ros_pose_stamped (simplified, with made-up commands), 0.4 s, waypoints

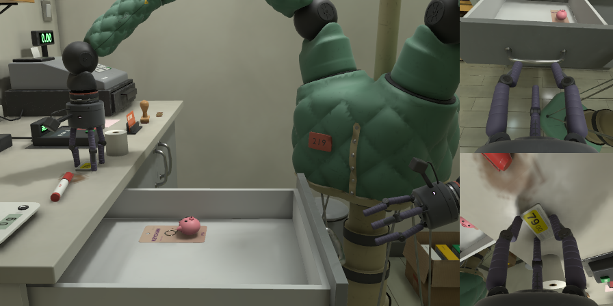R 614 -392 152, 0 0 -100, 71 -71 0, 52. L 308 187 80, 66 -66 -37, -48 -74 47, 56. Camera 1073 583 466, -66 -70 -28, -73 69 -1
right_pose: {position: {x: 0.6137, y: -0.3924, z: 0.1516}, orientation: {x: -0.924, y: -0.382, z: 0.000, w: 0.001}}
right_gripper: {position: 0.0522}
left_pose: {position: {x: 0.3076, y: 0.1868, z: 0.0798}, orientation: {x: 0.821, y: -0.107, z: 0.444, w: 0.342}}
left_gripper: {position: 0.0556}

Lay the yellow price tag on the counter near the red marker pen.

right_pose: {position: {x: 0.6140, y: -0.3922, z: 0.1510}, orientation: {x: -0.924, y: -0.382, z: 0.000, w: 0.001}}
right_gripper: {position: 0.0684}
left_pose: {position: {x: 0.3077, y: 0.1870, z: 0.0797}, orientation: {x: 0.822, y: -0.107, z: 0.444, w: 0.341}}
